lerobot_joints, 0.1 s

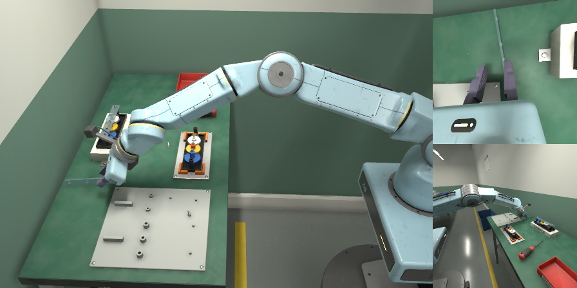R joints 16 71 37 54 -66 30 -164, 874 -10 35, 66 5 -75, 11 -99 3, 31. Torso joints 438. Base. Camera 555 698 741, 3 -76 -65, -100 -4 0
{"j1.pos": 15.7, "j2.pos": 71.3, "j3.pos": 37.4, "j4.pos": 53.6, "j5.pos": -66.0, "j6.pos": 29.8, "j7.pos": -163.8, "grip.pos": 43, "t1.pos": 438.3, "forward.pos": 0.0, "left.pos": 0.0, "turn_left.pos": 0.0}

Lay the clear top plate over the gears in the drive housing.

{"j1.pos": 15.9, "j2.pos": 74.1, "j3.pos": 40.2, "j4.pos": 49.5, "j5.pos": -64.5, "j6.pos": 30.9, "j7.pos": -168.1, "grip.pos": 43, "t1.pos": 438.4, "forward.pos": 0.0, "left.pos": 0.0, "turn_left.pos": 0.0}
